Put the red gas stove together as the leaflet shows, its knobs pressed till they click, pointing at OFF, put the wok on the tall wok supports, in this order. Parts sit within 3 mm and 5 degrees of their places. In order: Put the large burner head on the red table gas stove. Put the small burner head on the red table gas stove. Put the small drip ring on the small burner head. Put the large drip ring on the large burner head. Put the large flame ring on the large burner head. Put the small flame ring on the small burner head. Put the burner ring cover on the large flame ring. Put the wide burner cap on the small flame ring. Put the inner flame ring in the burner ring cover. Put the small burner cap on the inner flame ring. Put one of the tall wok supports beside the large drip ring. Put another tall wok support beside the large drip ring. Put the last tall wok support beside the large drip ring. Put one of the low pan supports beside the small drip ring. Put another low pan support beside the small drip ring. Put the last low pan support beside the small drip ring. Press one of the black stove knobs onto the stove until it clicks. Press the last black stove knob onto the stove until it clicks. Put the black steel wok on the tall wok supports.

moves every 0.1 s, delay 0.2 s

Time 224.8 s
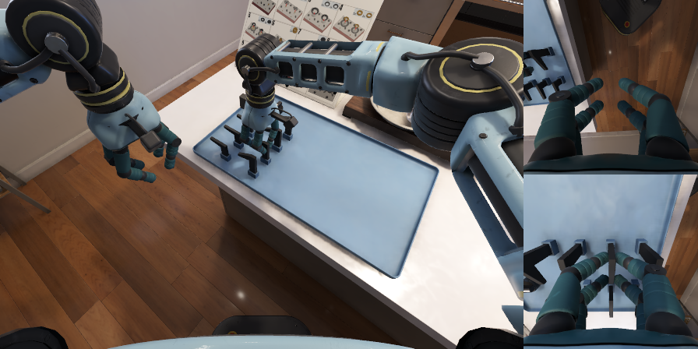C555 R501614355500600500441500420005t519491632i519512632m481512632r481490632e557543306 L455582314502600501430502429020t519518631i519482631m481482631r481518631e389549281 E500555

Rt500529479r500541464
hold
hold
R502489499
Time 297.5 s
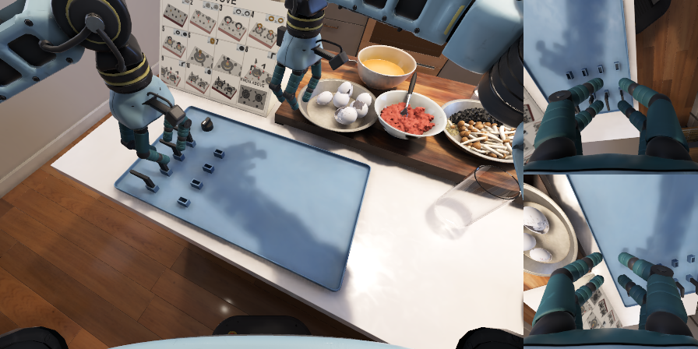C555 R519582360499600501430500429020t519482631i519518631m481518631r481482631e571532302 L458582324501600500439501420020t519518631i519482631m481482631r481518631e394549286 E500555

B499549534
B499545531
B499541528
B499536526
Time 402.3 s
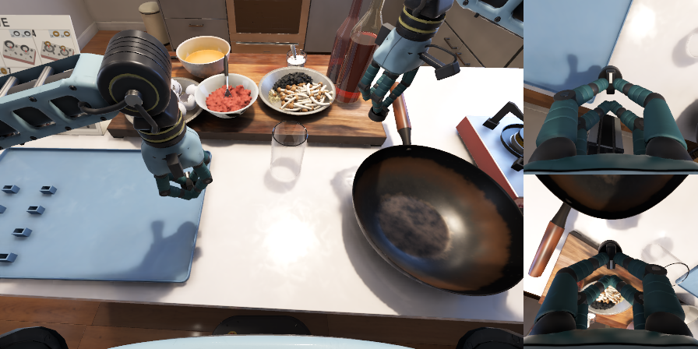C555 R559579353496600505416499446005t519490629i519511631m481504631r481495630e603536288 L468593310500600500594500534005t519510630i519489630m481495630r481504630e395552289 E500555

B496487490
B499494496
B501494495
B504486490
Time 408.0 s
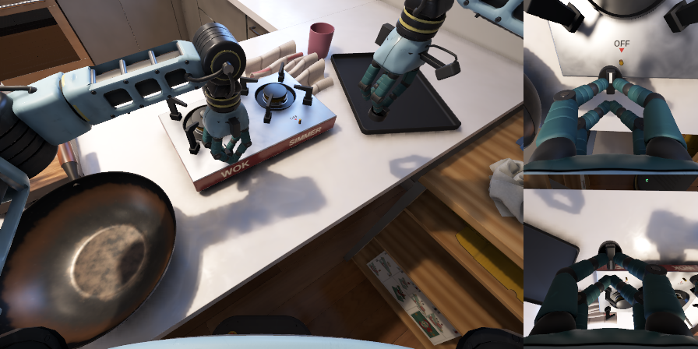C555 R560579353496600505416500446005t518490630i519511630m481504631r481495630e605536287 L483604338496600497586505550005t519510630i519489630m481495630r481504630e418555302 E500555

Li501543460
L498499499i501543460
Li501543460
Li501543460
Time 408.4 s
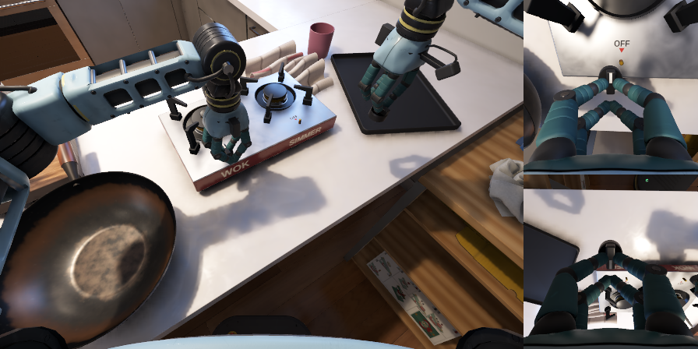C555 R560579353496600505416500446005t519490630i519510630m481504631r481495630e605536287 L483604338496600497586505550005t519510630i519489630m481495630r481504630e418555302 E500555

Li501543460
Li501543460
Li501543460
Li501543460
L500500500i501543460
L500500502501500499500i501543460
L500501504502499498500i501543460
L500501505i501543460
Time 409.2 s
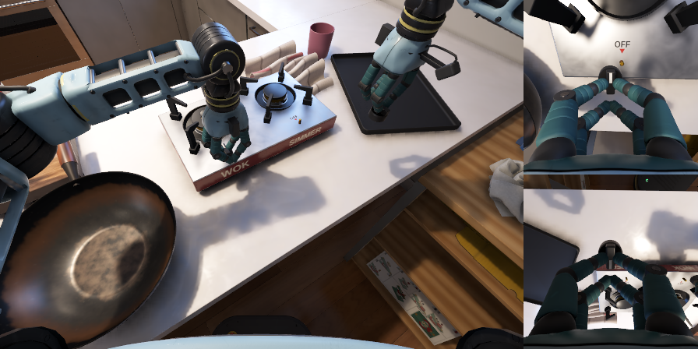C555 R560579353496600505416500446005t519490630i519510630m481504631r481495630e605536287 L483604338496600497586505550005t519510630i519489630m481495630r481504630e418555302 E500555

L500501506502499498500i501543460
L500500506502499498500i501543460
L501500507502499498500i501543460
L501500507502499497500i501543460
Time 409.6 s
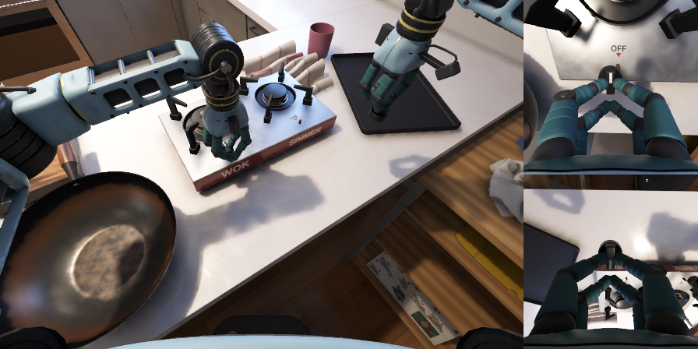C555 R560579353496600505416500446005t519490630i519510630m481504631r481495630e605536287 L483604341498600499586502551005t519510630i519489630m481495630r481504630e418555302 E500555

L501501506i501543460
L500501506502500497500i501543461
L500502505i501543461
L500503503i501543460
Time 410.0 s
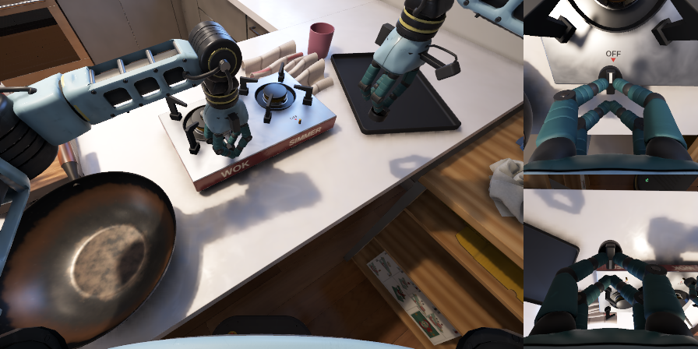C555 R560579353496600505416500446005t519490630i519510630m481504631r481495630e605536287 L484604343501600501585499552005t519510630i519489630m481495630r481504630e418556302 E500555

L500505501i501543460
L500506499i501543461
L499507499i501543461
L499507499i501543461
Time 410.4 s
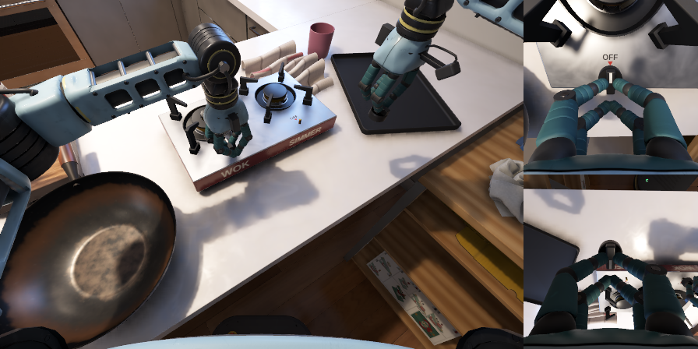C555 R560579353496600505416500446005t519490630i519510630m481504631r481495630e605536287 L484606344502600502585497552005t519510630i519489630m481495630r481504630e418556302 E500555

L499506499i501543461
L499505499i501543461
Li501543461
Li501543461
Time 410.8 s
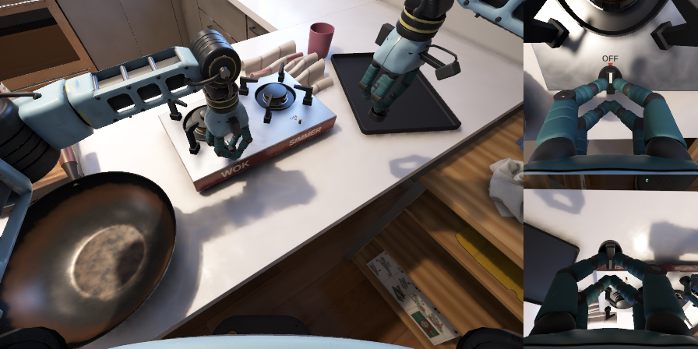C555 R560579353496600505416500446005t519490630i519510630m481504631r481495630e605536287 L484608344502600502585497552005t519510630i519489630m481495630r481504630e418557302 E500555

Li501543461
L500500498i501543461
Li501543461
Li501543461
L499500499i501543461
L499502499i501543461
L499504499i501543461
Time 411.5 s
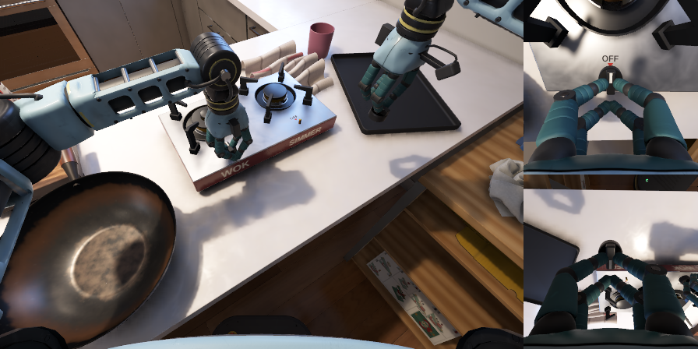C555 R560579353496600505416500446005t519490630i519510630m481504631r481495630e605536287 L484609344502600502585497552005t519510630i519490630m481495630r481504630e418558302 E500555

L499506499i501542461
L499507499i501542461
L499509499i501542462
L500511499i501542462
L500512500i501542463
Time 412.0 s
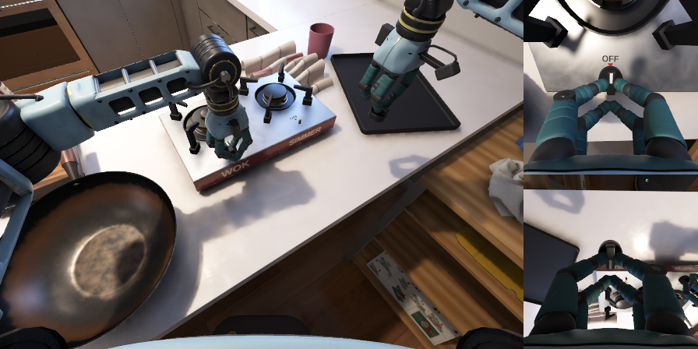C555 R560579353496600505416500446005t519490630i519510630m481504631r481495630e605536288 L484609345502600503585497552004t519511630i519490629m481495630r481504630e418558302 E500555

L500513500t500469479i500541467
L500500500499500500500
hold
hold
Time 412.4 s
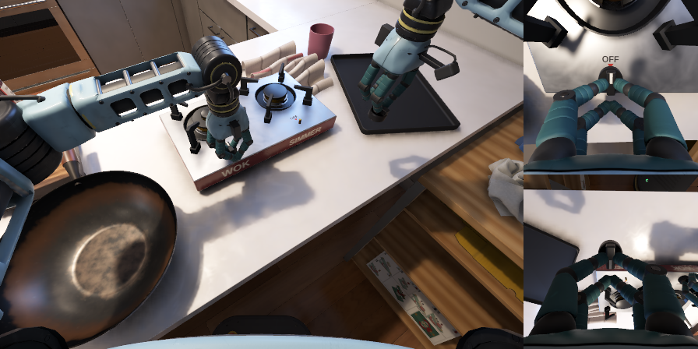C555 R560579353496600506416500446005t519490630i519510630m481504631r481495630e605536289 L484610345502600503585497552004t519510630i519490629m481495630r481504630e418558303 E500555

hold
hold
hold
L499499499
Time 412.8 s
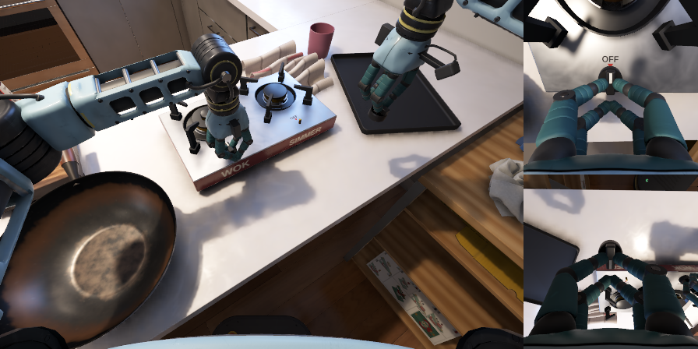C555 R560579353496600505416500446005t519490630i519510630m481504631r481495630e605536288 L484609345502600502585497552005t519510630i519489630m481495630r481504630e418558302 E500555

L499498499
L499496499
L500495499
Rt499527484i501457460
hold
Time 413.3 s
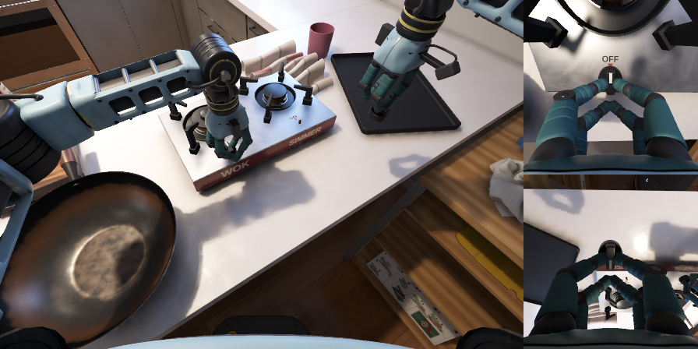C555 R560579353496600505416500446005t519490630i519510630m481504631r481495630e605536287 L484609344502600502585498552005t519510630i519489630m481495630r481504630e418558302 E500555

Lt500470480i500542465
hold
hold
R494503504499500499500 Lt500484492i500525486m500523485r500476484
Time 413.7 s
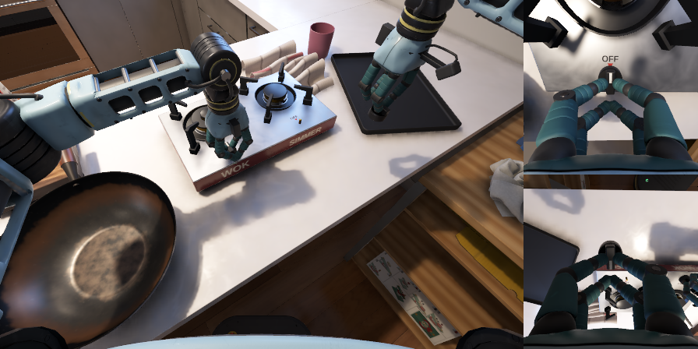C555 R560579352496600505416500446005t518490630i519510630m481504631r481495630e605536287 L484609344502600502585498552005t519510630i519489630m481495630r481504630e418558302 E500555

R487507511497500498500 L499497498t501500500i500500501m500499500r500499500
R478513520496500497500 Lt500502500i500498500m500498500r500502500
R471518527496500497500 L499497499t500504500i500496500m500496500r500504500
R466523533497501498500 L499498499500500500500t500506500i500495499m500492500r500511500
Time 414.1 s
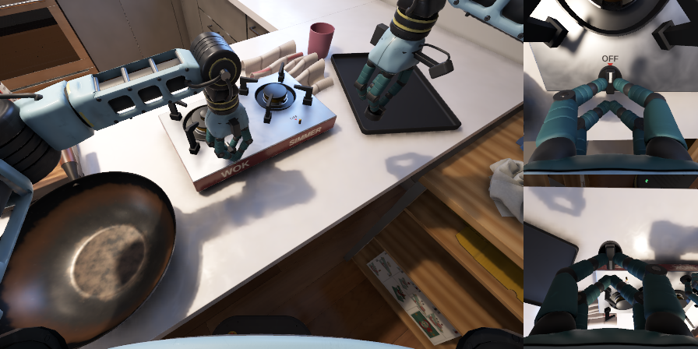C555 R556581356498600503416500446005t518490630i519510630m481504631r481495630e600536291 L484608344502600502585497552009t519512630i519487631m481492630r481505631e418557302 E500555

R462527537498502500500 L499497499t500507500i500494500m500492500r500511500
R461531539498503501500 L499489498t500503500i500498500
R462534538499504502500 L499480497500501500500t500501501m500496501
R466535533499504502500 L496473490500505500500
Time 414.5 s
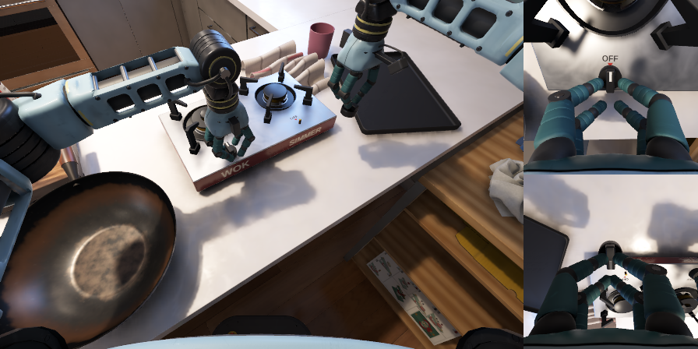C555 R547587366499600498415498447005t518490630i519510630m481504631r481495630e588538298 L484607344502600502585497552020t519518630i519482630m481485630r481514631e418557302 E500555

R472534526 L491471482499509501500r500501500
R481531517500503501500 L485474468499513502500m500499500
R488526509 L479479456498515502500i500500501
R494517503 L477485450499513502500
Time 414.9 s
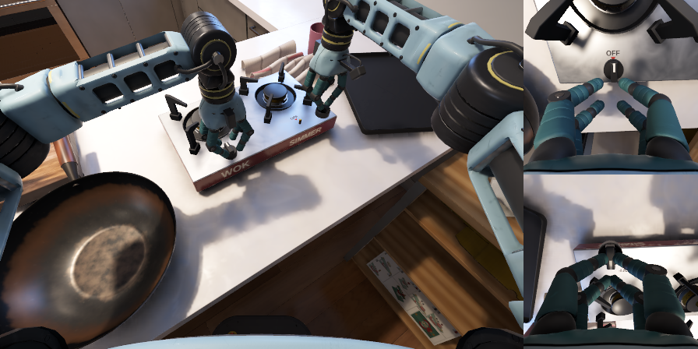C555 R537598376497600495413495450005t518490630i519510630m481504631r481495630e566544305 L482600341502600502588498547019t519518631i519483630m481483631r481517631e417554301 E500555

L476491450499509501500
L480496457
L485498467
L491499479
